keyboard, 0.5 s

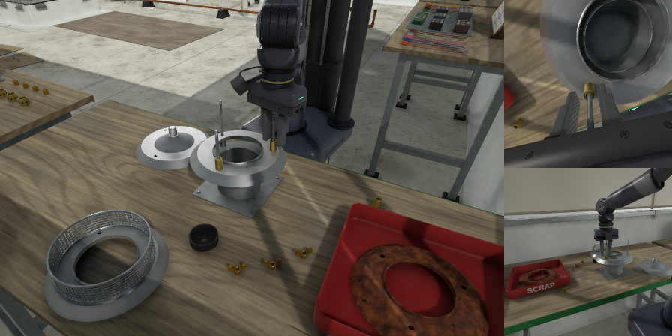R 47 370 607, 0 100 0, -77 0 64, 26. Base. Camera 507, 0 60 80, 100 0 0

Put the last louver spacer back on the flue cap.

> d14 r75 s4
